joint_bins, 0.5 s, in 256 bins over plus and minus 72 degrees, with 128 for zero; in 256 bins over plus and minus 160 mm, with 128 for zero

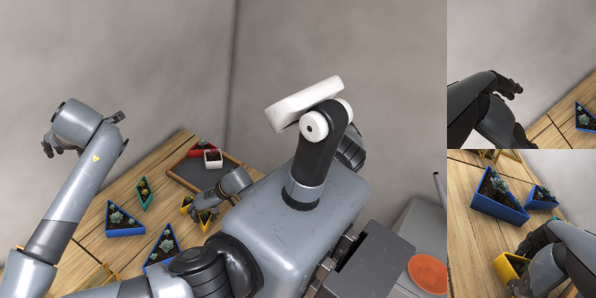R joints 19 63 -73 121 10 -35 43, 394 -110 42, 0 -1 -100, 71 70 -1, 36, tips 17 19 124, 26 69 125, 6 75 125, -13 40 67. L joints 51 76 -26 133 70 -93 62, 520 198 469, -1 0 -100, -100 0 1, 96, tips 17 13 122, 29 -106 123, 6 -107 125, -18 -107 121. Torso joints 830. Base. Camera -105 417 1117, 45 -54 -71, -73 -68 6

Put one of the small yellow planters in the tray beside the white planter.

128 128 128 128 128 128 128 49 129 137 125 128 127 126 128 120 126 128 129 125 128 128 128 128 128 128 128 255 128 128 128 128 128 128 128 128 128 128 128 128 128 128 128 128
